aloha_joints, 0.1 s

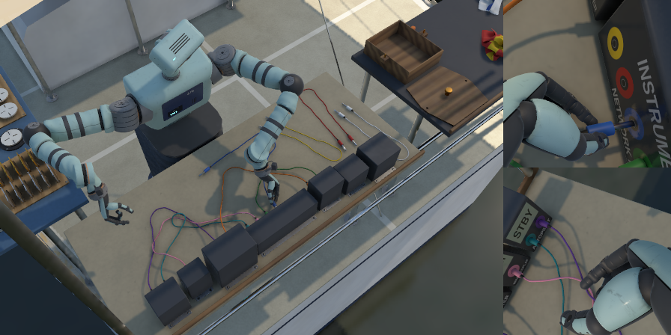R joints 120 129 -98 123 -98 72 -76, 444 -420 220, 56 66 -50, 18 -68 -71, 18, tips 13 18 105, 12 60 106, 5 37 62. L joints 102 46 -96 100 -144 71 14, 622 59 43, 71 -54 -46, 0 -64 77, 3, tips 13 -29 104, 13 -51 105, 6 -37 56. Torso joints 170. Base. Camera 1292 -483 1628, -45 30 -84, 60 80 -3
[1.784, 0.807, -1.682, 1.749, -2.509, 1.233, 0.239, 0.03, 0.013, -0.029, 0.104, 0.013, -0.051, 0.105, 0.006, -0.037, 0.056, 2.086, 2.259, -1.707, 2.149, -1.714, 1.257, -1.327, 0.22, 0.013, 0.018, 0.105, 0.012, 0.060, 0.106, 0.005, 0.037, 0.062, 0.170, 0.000, 0.000, 0.000]

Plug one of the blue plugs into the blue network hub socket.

[1.796, 0.774, -1.676, 1.712, -2.482, 1.278, 0.255, 0.00, 0.014, -0.041, 0.100, 0.015, -0.039, 0.101, 0.006, -0.037, 0.054, 2.086, 2.259, -1.708, 2.149, -1.714, 1.256, -1.328, 0.22, 0.013, 0.018, 0.104, 0.012, 0.060, 0.106, 0.005, 0.037, 0.062, 0.170, 0.000, 0.000, 0.000]
